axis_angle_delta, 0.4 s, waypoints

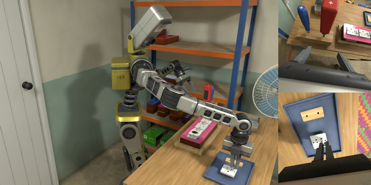R 413 -585 66, 0 0 -100, 77 -63 0, 8. L 397 71 163, 46 -42 -79, -68 -74 0, 86. Base. Camera -46 -1368 715, 6 93 -36, 100 -7 -1

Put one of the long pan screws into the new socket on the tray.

right position: 0.6 0.1 -0.8; rotation: -0.65 0.45 -0.61 0.3; gripper: 0.6
left position: 0.0 0.0 0.0
base: 0.0 0.0 0.0
